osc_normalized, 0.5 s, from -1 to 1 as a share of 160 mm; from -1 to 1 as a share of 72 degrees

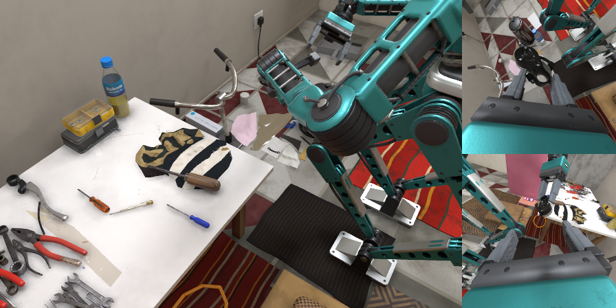R 357 -61 201, -12 93 -35, 89 26 37, 92. L 350 149 167, 2 -62 -79, -71 54 -44, 50. Camera 15 894 771, 41 -56 -72, -81 -58 -1

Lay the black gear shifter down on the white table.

[-0.027, -0.137, 0.037, 0.000, 0.000, 0.000, -1.00, 0.030, 0.396, 0.001, 0.147, -0.228, -0.233, 0.12]
